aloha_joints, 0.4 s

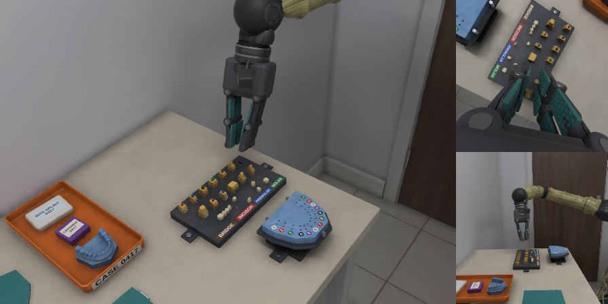R joints 131 65 54 108 -64 -67 -31, 715 -340 100, 17 34 -92, 91 -42 1, 15. Torso joints 441. Base. Camera 687 355 635, 6 -77 -63, -100 -3 -6
[2.281, 1.131, 0.936, 1.881, -1.109, -1.162, -0.534, 0.14, 0.441, 0.000, 0.000, 0.000]

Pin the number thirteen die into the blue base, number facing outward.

[2.258, 1.103, 0.981, 1.890, -0.999, -1.235, -0.814, 0.09, 0.441, 0.000, 0.000, 0.000]
